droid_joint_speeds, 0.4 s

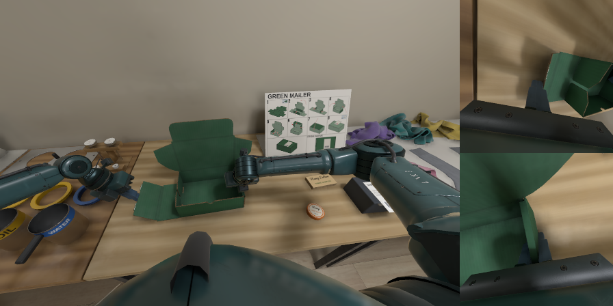R joints 69 35 -96 109 42 -75 -96, 466 -111 25, 42 -1 -91, -1 -100 1, 9. L joints 70 62 -89 96 99 -59 -154, 456 260 45, 5 -40 -91, -3 -92 40, 0. Torso joints 402. Base. Head -10 43. Camera 108 -14 535, 72 -13 -68, -18 -98 0

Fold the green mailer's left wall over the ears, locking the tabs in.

[0.00, 0.00, 0.00, 0.00, 0.00, 0.00, 0.00, 1.00, 0.18, 0.06, -0.04, 0.60, -0.71, 0.29, 0.69, 0.89, 0.000, 0.000, 0.000, 0.000, 0.00, 0.00]
